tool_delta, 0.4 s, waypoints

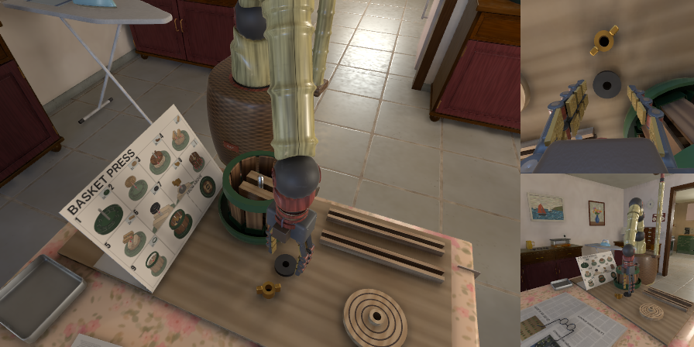R 63 669 383, 0 100 1, -82 0 57, 69. Base. Camera 1519, 0 71 70, 100 0 0

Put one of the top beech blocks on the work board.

R492517403500500548463 B500500500
